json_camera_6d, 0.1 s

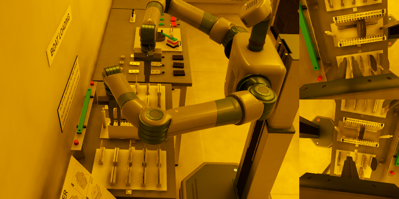R -12 -101 1662, -2 77 64, -100 -3 0, 0. L -152 102 1509, -1 77 63, 100 3 -1, 19. Base. Camera 1191, 2 -77 -63
{"right": {"position": [-0.012, -0.101, 1.662], "rotation": [-0.022, 0.635, -0.772, -0.999, -0.033, 0.001], "gripper": 0.000}, "left": {"position": [-0.152, 0.102, 1.509], "rotation": [0.024, -0.633, 0.774, 1.000, 0.026, -0.009], "gripper": 0.019}, "base": [0.000, 0.000, 0.000]}

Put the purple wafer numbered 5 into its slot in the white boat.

{"right": {"position": [-0.032, -0.063, 1.615], "rotation": [-0.022, 0.632, -0.775, -0.999, -0.041, -0.005], "gripper": 0.000}, "left": {"position": [-0.189, 0.133, 1.477], "rotation": [0.022, -0.632, 0.775, 1.000, 0.029, -0.005], "gripper": 0.019}, "base": [0.000, 0.000, 0.000]}
